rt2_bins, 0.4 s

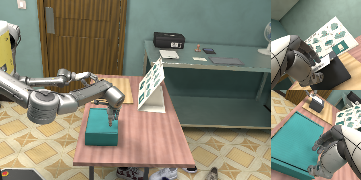R 668 -97 150, -5 0 -100, 11 99 0, 40, tips 14 23 134, 25 78 136, 6 79 136, -11 79 131. L 541 435 93, 71 5 -71, -70 -6 -71, 25, tips 15 -29 134, 25 -70 135, 6 -71 135, -12 -72 131. Base. Camera 666 -1244 922, 9 89 -45, 99 -6 8

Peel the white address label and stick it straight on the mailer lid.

0 128 128 128 128 128 128 159 128 128 128 128 128 128 128 128 128 128 128 128 129 128 129 128 128 128 221 128 126 128 128 133 128 128 133 128 128 132 128 128 128 128
